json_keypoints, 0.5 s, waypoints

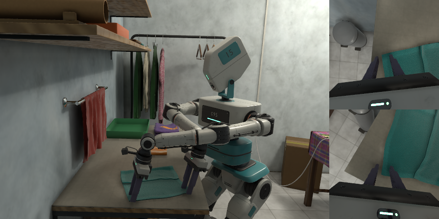R 433 133 744, 23 -11 -97, -20 -98 6, 40. L 674 56 745, 21 -14 -97, -34 -94 6, 40. Base. Camera 1151 977 1349, -56 -81 -20, -83 56 3
{"right": {"points": [405.0, 145.4, 860.5, 438.5, 162.2, 742.6, 426.5, 103.2, 746.2]}, "left": {"points": [648.9, 72.3, 861.1, 663.3, 27.3, 746.8, 684.0, 83.8, 743.0]}, "base": [0.0, 0.0, 0.000]}

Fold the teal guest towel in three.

{"right": {"points": [407.3, 144.5, 846.7, 440.8, 161.3, 728.8, 428.8, 102.3, 732.4]}, "left": {"points": [650.4, 71.3, 846.7, 664.8, 26.3, 732.4, 685.5, 82.8, 728.6]}, "base": [0.0, 0.0, 0.001]}
